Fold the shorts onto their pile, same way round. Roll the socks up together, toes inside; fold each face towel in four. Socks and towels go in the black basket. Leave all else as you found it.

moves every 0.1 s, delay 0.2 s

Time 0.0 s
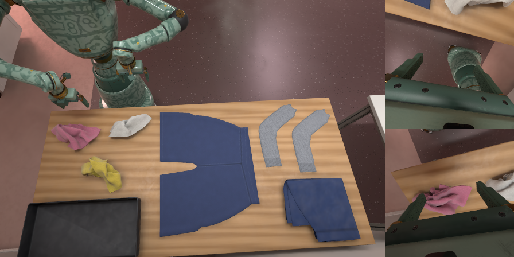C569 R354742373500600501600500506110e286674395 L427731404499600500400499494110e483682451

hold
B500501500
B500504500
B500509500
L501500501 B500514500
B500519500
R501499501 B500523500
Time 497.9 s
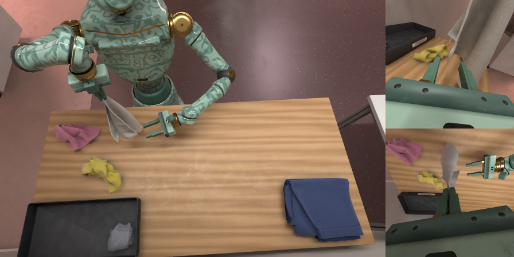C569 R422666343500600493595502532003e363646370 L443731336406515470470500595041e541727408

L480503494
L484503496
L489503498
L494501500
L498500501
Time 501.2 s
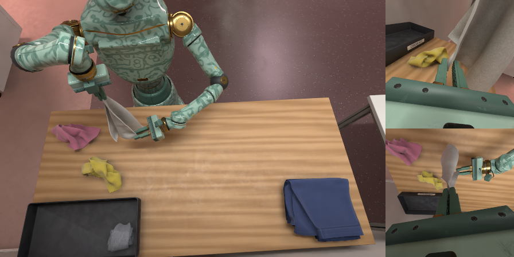C569 R422666343500600493595502532003e363646370 L431734332406515470470500595012e533729401

hold
hold
hold
hold
hold
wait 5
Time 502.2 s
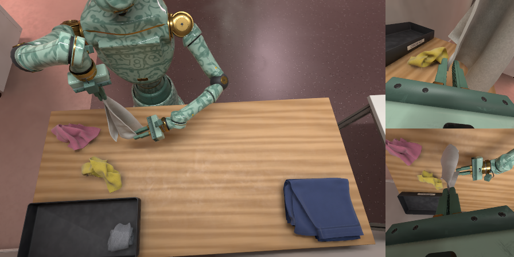C569 R422666343500600493595502532003e363646370 L431734332406515470470500595012e533729401

hold
hold
hold
hold
hold
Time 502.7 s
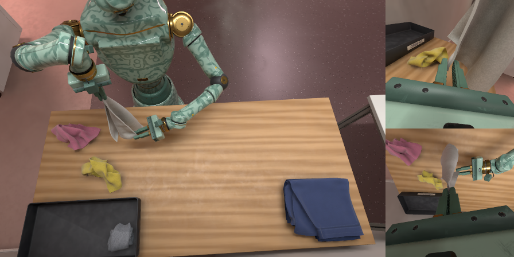C569 R422666343500600493595502532003e363646370 L431734332406515470470500595012e533729401

hold
hold
hold
hold
hold
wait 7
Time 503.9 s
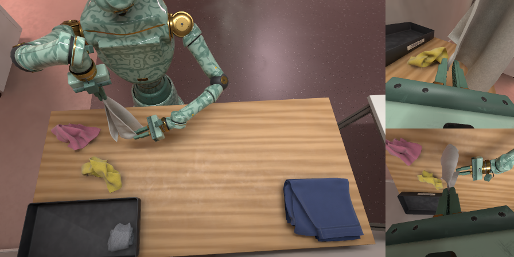C569 R422666343500600493595502532003e363646370 L431734332406515470470500595012e533729401

hold
hold
hold
L499499501500500500494
L499499501500500500494
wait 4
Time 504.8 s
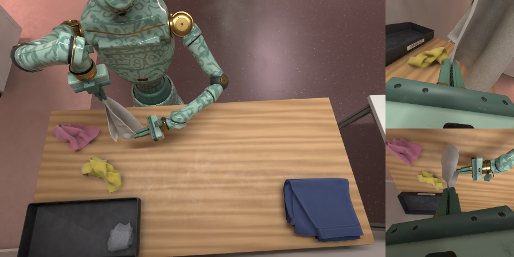C569 R422666343500600493595502532003e363646370 L431733332406515470470500595004e533729401

hold
hold
hold
hold
hold
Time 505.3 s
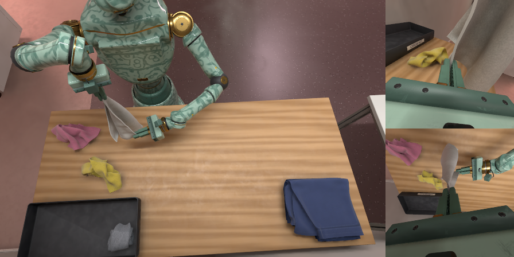C569 R422666343500600493595502532003e363646370 L431733332406515470470500595004e533729401

hold
hold
hold
hold
hold
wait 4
